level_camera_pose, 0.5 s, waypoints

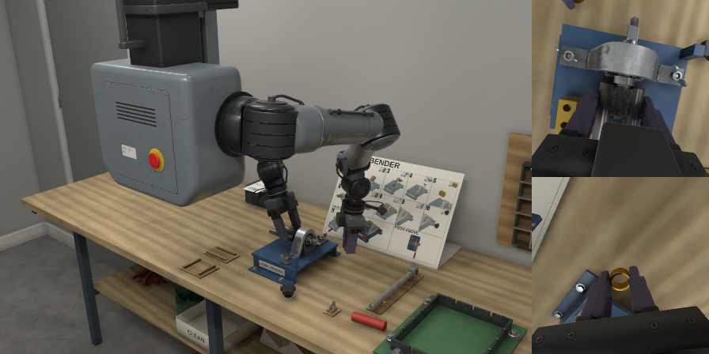R 231 764 1479, -7 100 6, 14 7 -99, 27. L 55 728 1511, 28 93 -25, -66 0 -75, 59. Base. Camera 818, -1 34 94, 100 3 0
R558691620493600506514507401027 L514682628528593475434500425059 B500500500

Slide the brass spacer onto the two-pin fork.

R555685617471592526553538424015 L514681628529593475434500425047
